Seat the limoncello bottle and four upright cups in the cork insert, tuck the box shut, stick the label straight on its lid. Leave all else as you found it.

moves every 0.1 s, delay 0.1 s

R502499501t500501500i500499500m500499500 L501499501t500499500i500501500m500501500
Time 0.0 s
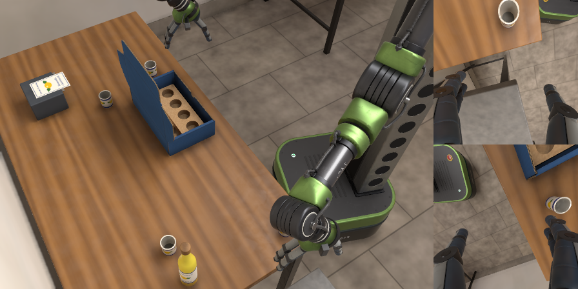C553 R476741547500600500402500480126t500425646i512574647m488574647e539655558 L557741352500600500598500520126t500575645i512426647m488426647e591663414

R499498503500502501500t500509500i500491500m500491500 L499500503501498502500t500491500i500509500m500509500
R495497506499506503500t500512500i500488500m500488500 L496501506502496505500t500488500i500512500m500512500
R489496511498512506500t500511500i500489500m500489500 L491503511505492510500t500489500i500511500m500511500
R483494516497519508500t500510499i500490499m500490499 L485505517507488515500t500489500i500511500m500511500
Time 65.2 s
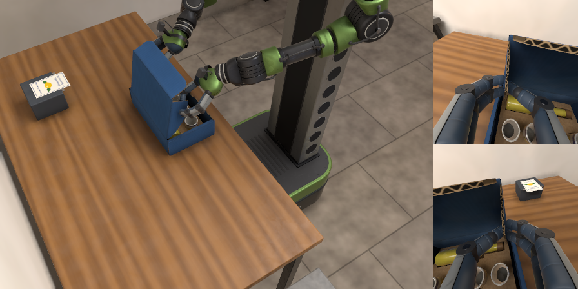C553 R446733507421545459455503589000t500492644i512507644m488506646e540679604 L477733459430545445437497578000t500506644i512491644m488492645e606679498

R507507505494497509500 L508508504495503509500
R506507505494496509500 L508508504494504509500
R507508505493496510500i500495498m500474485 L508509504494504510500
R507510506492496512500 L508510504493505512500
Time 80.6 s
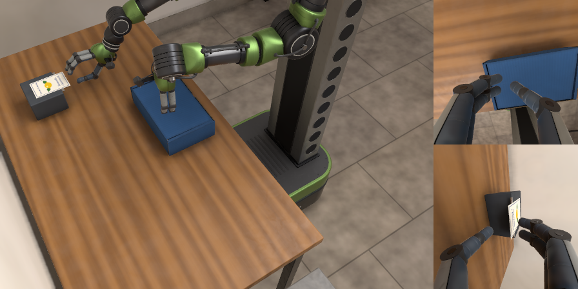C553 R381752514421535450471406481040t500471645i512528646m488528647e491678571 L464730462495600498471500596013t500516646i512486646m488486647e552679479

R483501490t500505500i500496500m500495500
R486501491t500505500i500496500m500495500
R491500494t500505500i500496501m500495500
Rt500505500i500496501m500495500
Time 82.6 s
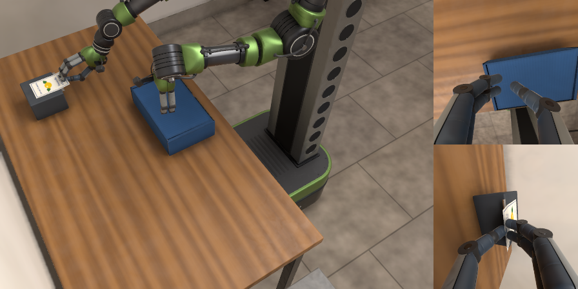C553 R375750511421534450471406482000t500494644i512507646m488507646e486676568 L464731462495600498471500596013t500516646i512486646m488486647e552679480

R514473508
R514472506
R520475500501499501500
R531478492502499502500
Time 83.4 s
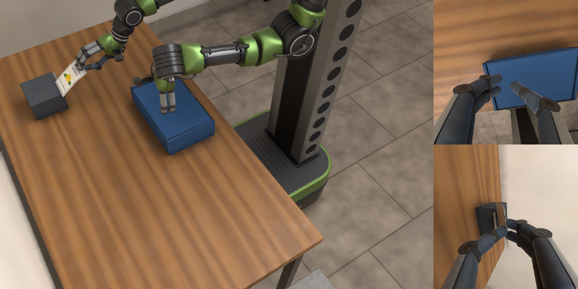C553 R399736506419533451476406476000t500494644i512507646m488507646e510683577 L464731462495600498471500596013t500516646i512486646m488486647e552679479

R579483473509493511500
R579486473510489513500
R579489474510488513500
R580492475507488511500
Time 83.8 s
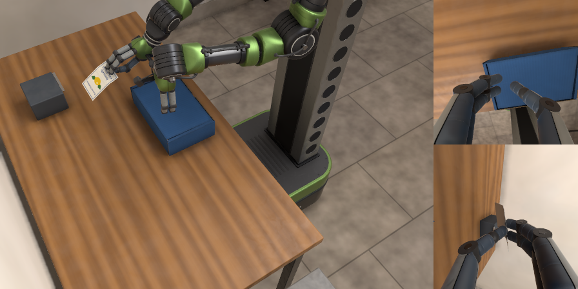C553 R426730497421528446492407463000t500494644i512507646m488507646e523684587 L464731462495600498471500596013t500516646i512486646m488486647e552679479

R581496477501492505500
R582502480493499498500
R579509485488505491500
R572516491486509486500
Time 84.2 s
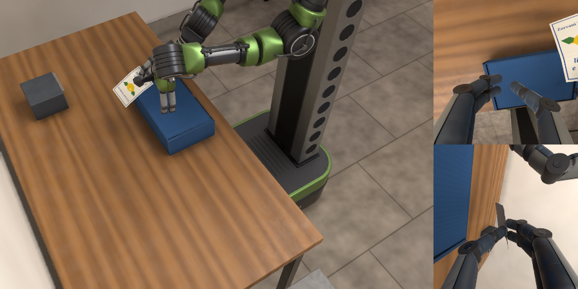C553 R454730490422525443494406466000t500494644i512507646m488507646e524683596 L464730462495600498471500596013t500516646i512486646m488486647e552679479

R560519497487511484500
R547520501490510484500
R532520503495508486500
R518520502500504487500i500492496m500493497
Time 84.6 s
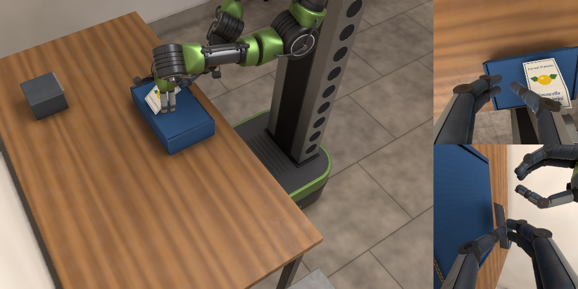C553 R471737490420532449475405480000t500494644i512507646m488507646e522683598 L464731462495600498471500596013t500516646i512486646m488486647e552679479

R507519501504502489500
R502517500505500490500
R501513500504500492500
hold
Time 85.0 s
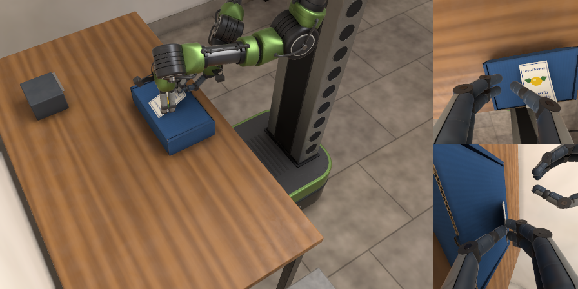C553 R473743490424544452463410476000t500494644i512507646m488507646e522683596 L464731462495600498471500596013t500516646i512486646m488486647e552679479

hold
hold
hold
R503500500 L497505508
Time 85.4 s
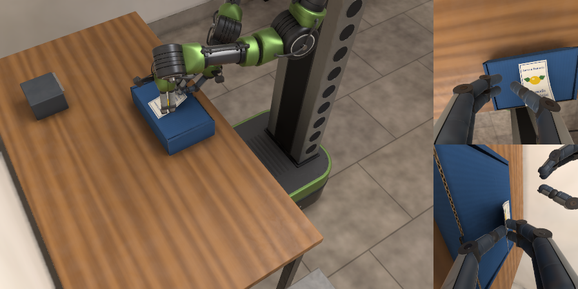C553 R473744490425545452462411476000t500494644i512507646m488507646e522683595 L464731462495600498471500596013t500516646i512486646m488486647e552679479

R504500500500499500500 L493512516
R504500500 L488520526
L486525532501500500500
R501500501501500499500 L485527535
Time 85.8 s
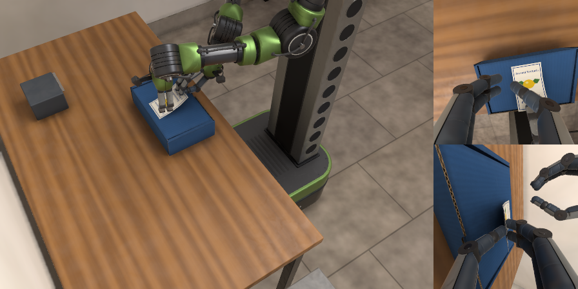C553 R474744490425546452462411475000t500494644i512507646m488507646e522683596 L460736469495600498471500596014t500516646i512486646m488486647e550679481

R501501501502500498500 L487527532
R501502500502500496500 L490523524500500500500
R501502500502500496500 L494519515
R500502500502500496500 L497517508
